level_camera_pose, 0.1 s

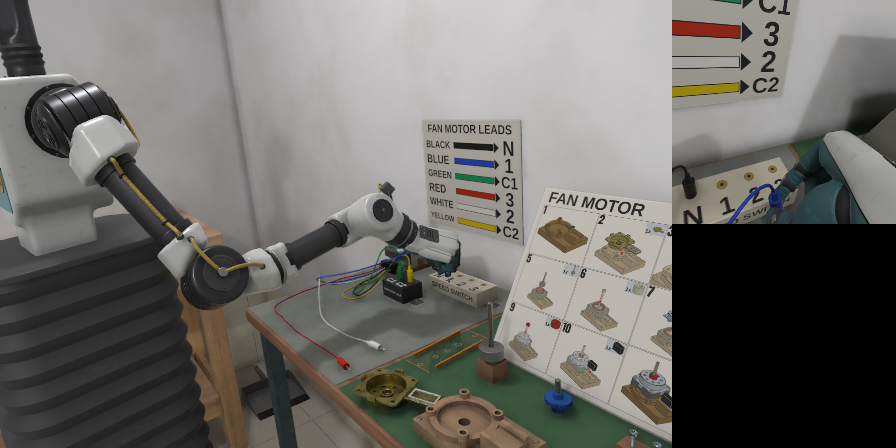R 184 394 999, 21 88 44, 97 -12 -23, 1, tips 15 37 125, 16 60 126, 6 45 63, -10 43 57, -22 41 51. Base. Camera 480, -3 26 96, 99 12 0
R546599500521588544597488477001t500500500i500500500m500500500r500500500l500500500 B500500500

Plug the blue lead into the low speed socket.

R552599506522581555595494470000t502511496i502489496r500500499
